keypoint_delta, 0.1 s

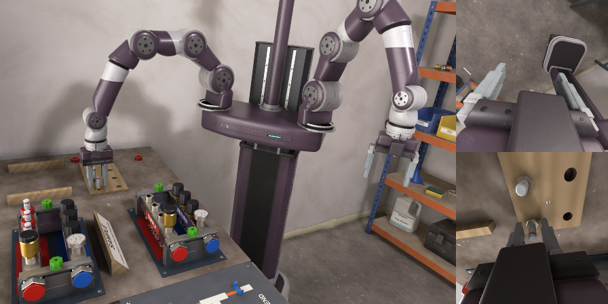R -385 561 1051, 0 100 0, 87 0 50, 33. L 481 373 880, 0 100 0, -94 0 35, 94. Base. Camera 600, 4 36 93, 100 -10 0

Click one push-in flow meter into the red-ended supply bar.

R501504500499500500499500500 L501500500499500500499501500 B500500500
